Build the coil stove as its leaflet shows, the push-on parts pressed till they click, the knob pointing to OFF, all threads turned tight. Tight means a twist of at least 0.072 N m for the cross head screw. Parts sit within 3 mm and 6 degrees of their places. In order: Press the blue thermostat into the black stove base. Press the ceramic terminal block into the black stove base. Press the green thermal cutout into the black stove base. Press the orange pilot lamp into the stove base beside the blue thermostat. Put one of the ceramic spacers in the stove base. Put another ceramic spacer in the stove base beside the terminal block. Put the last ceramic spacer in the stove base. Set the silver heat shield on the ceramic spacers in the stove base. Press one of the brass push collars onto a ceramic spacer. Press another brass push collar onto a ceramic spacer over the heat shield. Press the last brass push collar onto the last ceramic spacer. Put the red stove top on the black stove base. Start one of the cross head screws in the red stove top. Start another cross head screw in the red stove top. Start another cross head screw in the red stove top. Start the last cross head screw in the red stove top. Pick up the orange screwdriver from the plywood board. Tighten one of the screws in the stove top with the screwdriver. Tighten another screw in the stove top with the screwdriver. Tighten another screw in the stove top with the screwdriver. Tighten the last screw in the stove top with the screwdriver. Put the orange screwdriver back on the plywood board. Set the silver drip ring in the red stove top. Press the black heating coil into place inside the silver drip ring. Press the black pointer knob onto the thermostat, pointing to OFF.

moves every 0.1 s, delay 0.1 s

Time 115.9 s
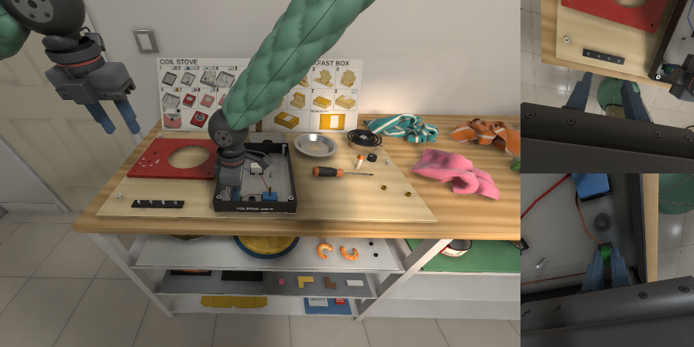C542 R484612348500600500499500400012e564461325 L428557345500599514600500498042e320539287

hold
hold
hold
R501497498500500500510
R501497498500500500509
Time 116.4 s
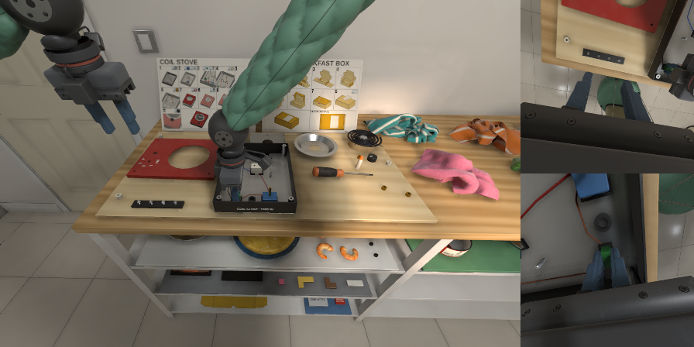C542 R484612348500600500499500400012e564461325 L428557345500599514600500498042e320539287

hold
hold
hold
hold
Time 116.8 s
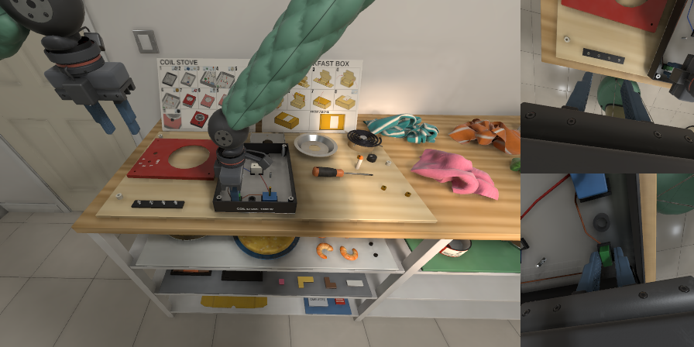C542 R484611348500600500499500400021e564461325 L428557345500599514600500498042e320539287

hold
hold
hold
R501490499
R501480499
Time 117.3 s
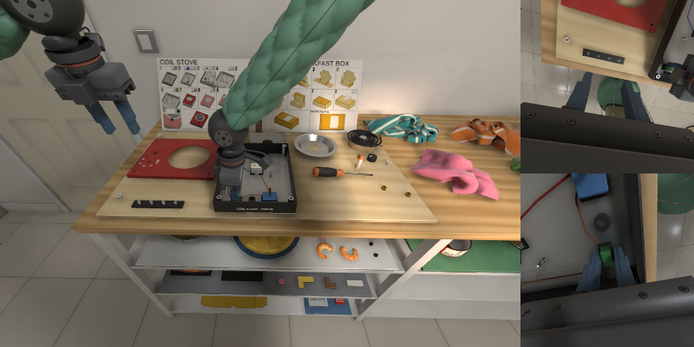C542 R484611348500600500499500400021e565460325 L428557345500599514600500498042e320539287

R504467500
R510460502500498500503e528493490
R528467510500490500500e545501494
R546480516500481500505e559513502
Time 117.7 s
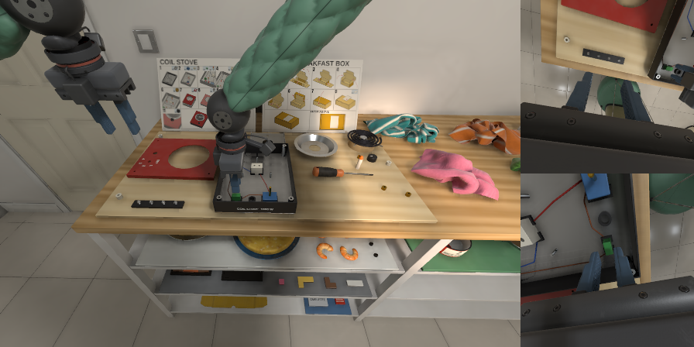C542 R486598349500600500501500400021e579457319 L428557345501599514600500498042e320539287

R558491521500477500500e567522506
R562497524500476500500e567526504
R561500523500476500500e563528501
R560499522500476499504e560528497
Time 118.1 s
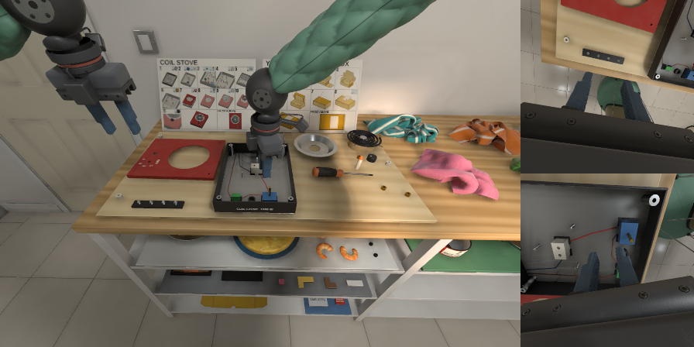C542 R510595358499600500534500406026e608465318 L428557345500599514600500498042e319539287

R560498521500476499500e557528493
R561499521500477500503e555530490
R561499523500477500500e553531488
R561499523501476499500e548531488
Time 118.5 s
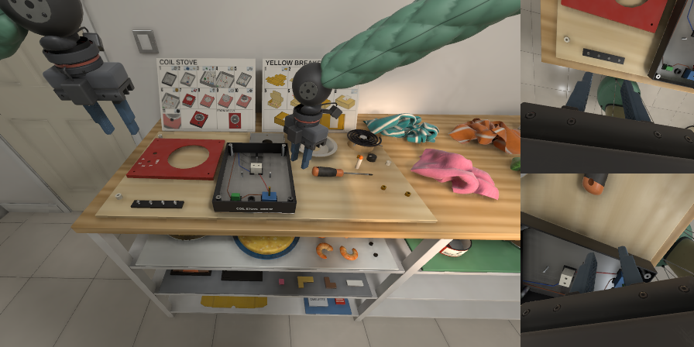C542 R535594368499600500564500423033e633476312 L428557345501599514600500498042e319539287

R562499523500475499500e545530486
R562499523500476500500e541529485
R560499522500477500500e537529485
R559499522501477500500e542543486
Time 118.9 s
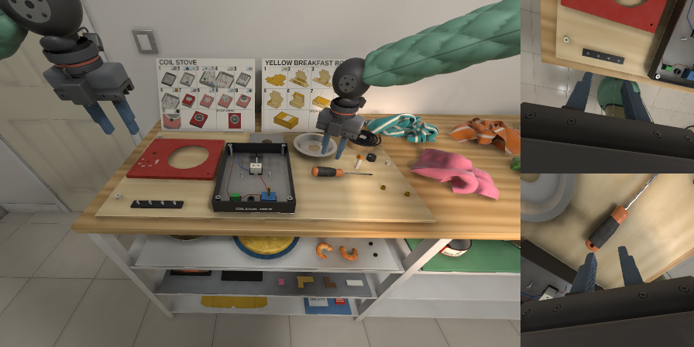C542 R560595378499600500586500449033e652489304 L427557345500599514600500498042e318539286

R555500520501477499500e544559490
R551502518500478499500e540564492
R535506512500486500500e525550498
R519511506e513536503
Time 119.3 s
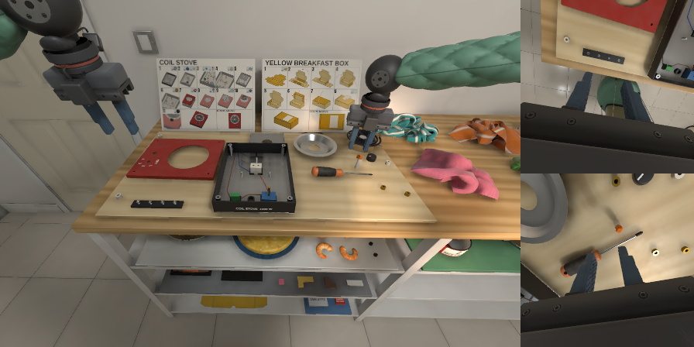C542 R582595387499600500598500479033e669511298 L427557345500599514600500498042e318539287

R505508501e503518506
Re498508507
hold
hold
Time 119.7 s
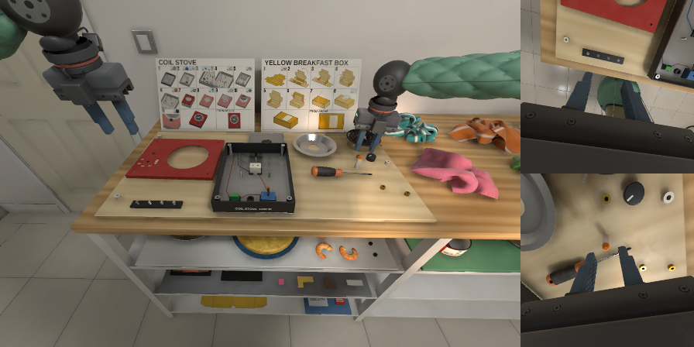C542 R584598387499600500598501481033e671516298 L427557345500599514600500498042e318539286

hold
hold
R500499500
hold
hold
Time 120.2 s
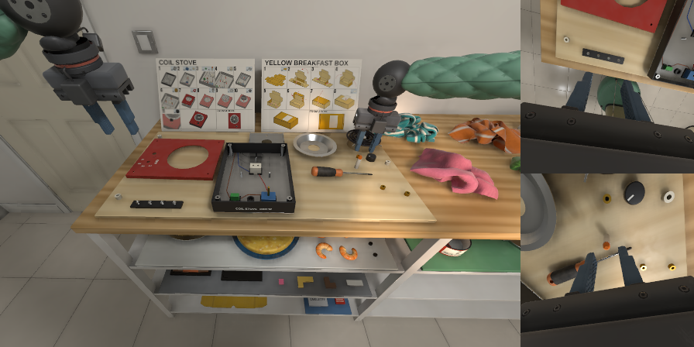C542 R584599388499600500598501481033e670516298 L427557345500599514600500498042e318539286

hold
R500506499500500499500
R500515499e498513510
R500523500e501524511
R500525500
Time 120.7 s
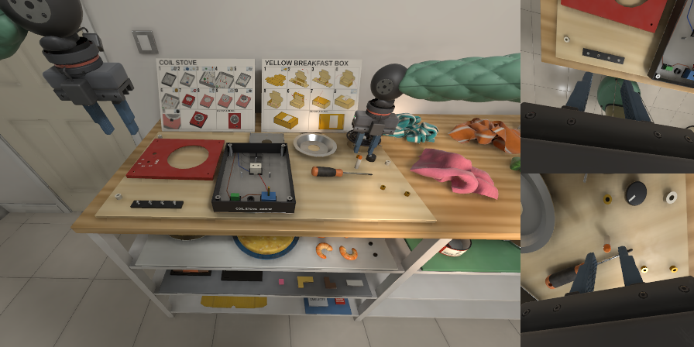C542 R584603388500600500598500481033e671521300 L427557345500599514600500498042e318539287

R501521499
R500514498
R500507498
hold
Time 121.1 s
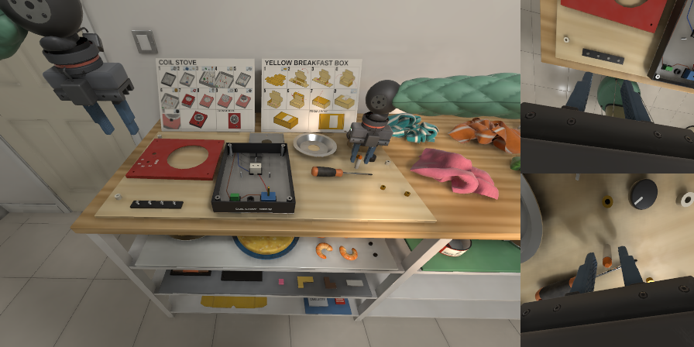C542 R584611388500600500598500481033e671525301 L427557345500599514600500498042e318539286

hold
R500499499500500500467
hold
hold
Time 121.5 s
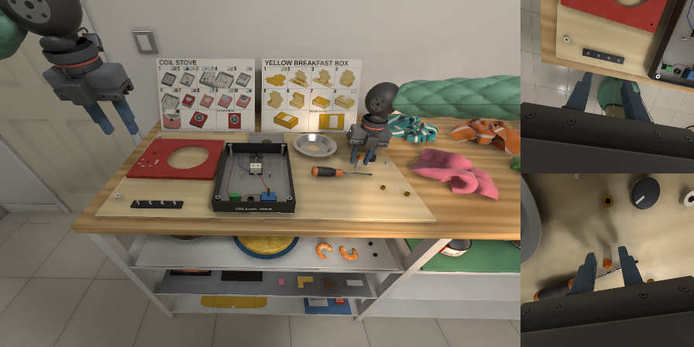C542 R584612388500600500598500481020e671525301 L427557345500599514600500498042e318539286

hold
hold
hold
R500490499
R500481499
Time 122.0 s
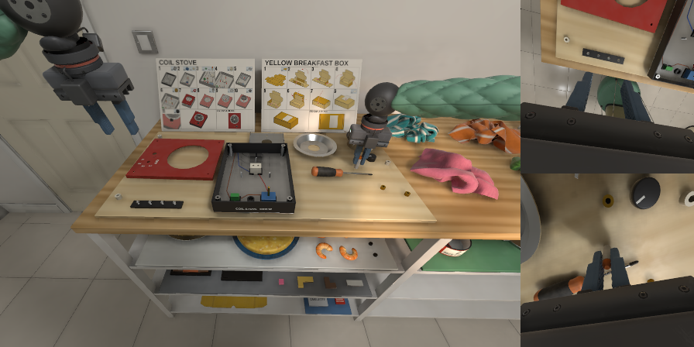C542 R584611388500600500598500481012e671525301 L427557345500599514600500498042e318539286

R500468499
R498458498e496486499
R488458494e492481503
R474463488
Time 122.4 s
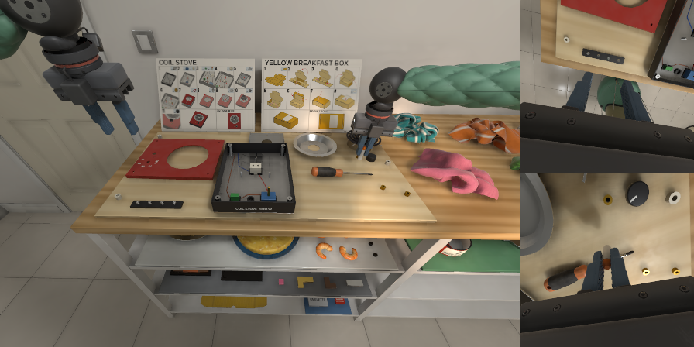C542 R583598387500600500598500481012e671519299 L427557345500599514600500498042e318539286

R458477481
R448491475e479487523
R443499473e475486527
R442499473e472486529
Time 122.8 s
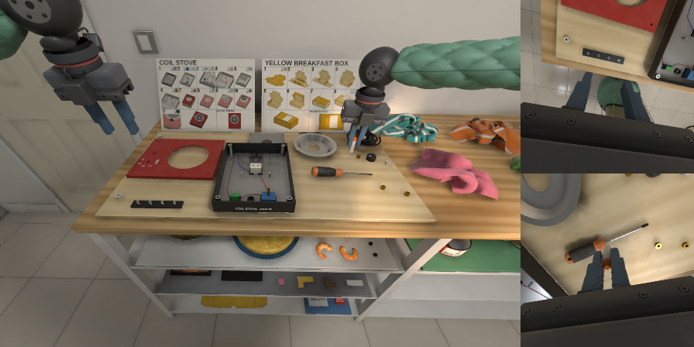C542 R566590379501600500598499481012e664512306 L427557345500599514600500498042e318539287

R441499472e469486531
R443498472e466487531
R443499472e464486531
R444499473e462488531
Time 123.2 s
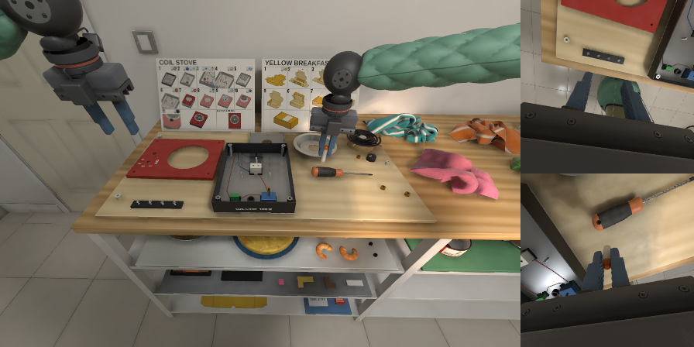C542 R541590368501600500598499481012e650505317 L427557345500599514600500498042e318539286

R443498473e457488532
R444499473e455489531
R444499473e452489530
R445499473e450490529
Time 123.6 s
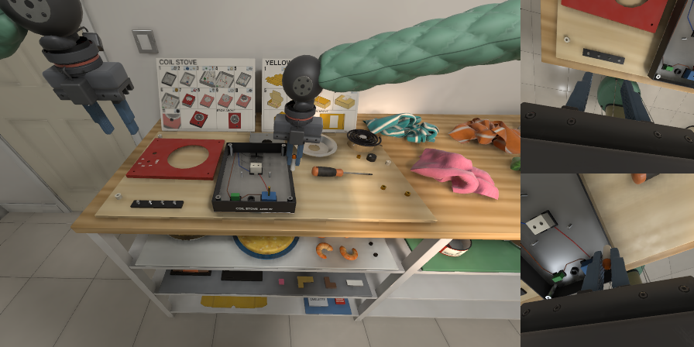C542 R517590357501600500598499481012e632499329 L427557345500599514600500498042e319539287

R450499475e452492525
R455500478e455494522
R469504485
R484506491
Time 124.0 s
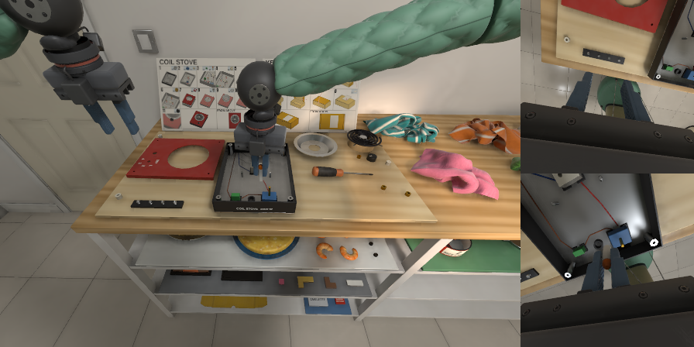C542 R497591348501600500598499481012e614495337 L428557345500599514600500498042e319539287

R495505496
hold
hold
hold
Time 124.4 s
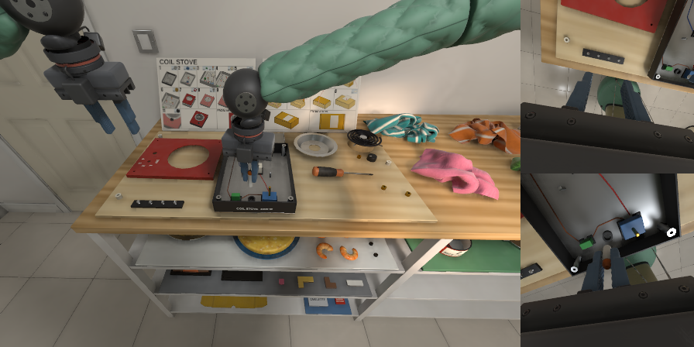C542 R494593346500600500598500481012e613495338 L428557345500599514600500498042e319539287

hold
hold
hold
hold
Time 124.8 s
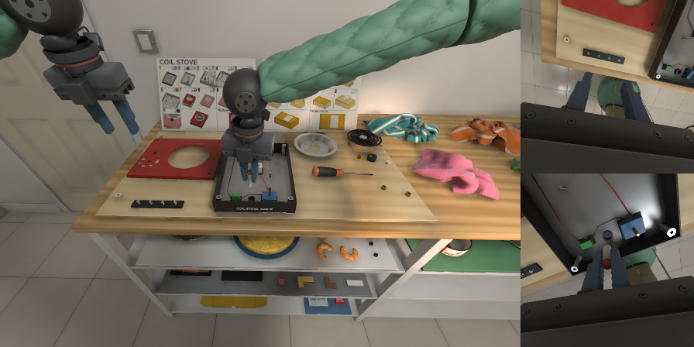C542 R494593346500600500598500481012e613495339 L428557345500599514600500498042e319539287

hold
hold
R502499498
hold
hold
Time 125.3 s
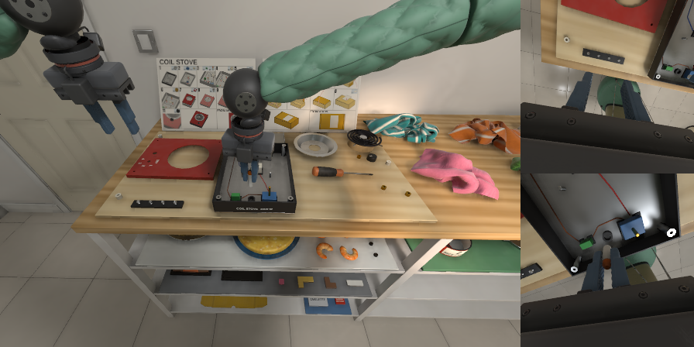C542 R494593346500600500598500481012e613495338 L428557345500599514600500498042e319539287

R501498499
hold
R501499499
R501505499
R501511499
R501519499500499500500
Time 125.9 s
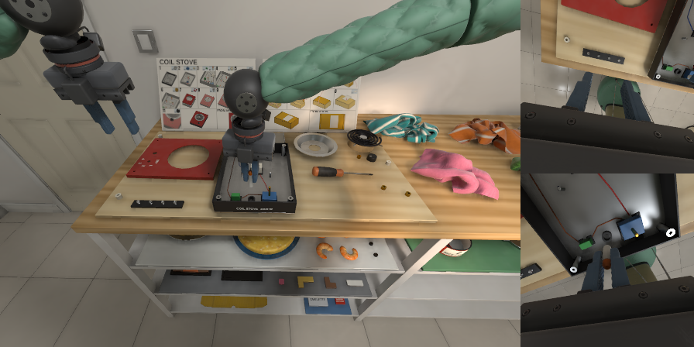C542 R494594346500600500598500481012e613497339 L428557345500599514600500498042e319539287

R501522499
R501521498e494512509
R501515498
R501511498
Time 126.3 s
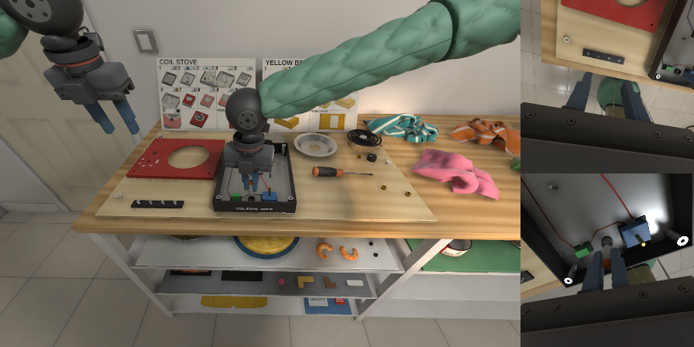C542 R494603346501600500598499482012e611500342 L428557345500599514600500498042e319539287

R501508499
R501504499
R501501499
hold
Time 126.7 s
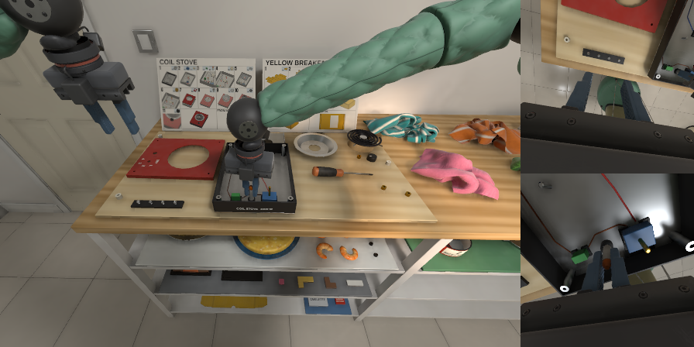C542 R494606346500600500598500481012e610502343 L428557345500599514600500498042e319539287

hold
R501503499
R501507499
R501509499
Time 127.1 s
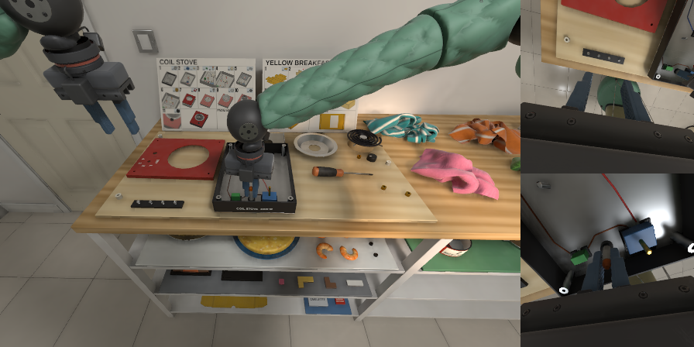C542 R494608346500600500598500481012e610503343 L428557345500599514600500498042e319539287

R501508499
R501512499
R501515499
hold
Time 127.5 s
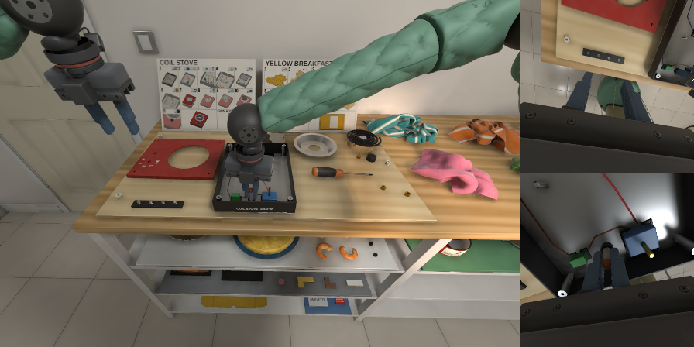C542 R494609347500600500598500481012e610504345 L428557345500599514600500498042e319539288

hold
hold
hold
hold
R501510498
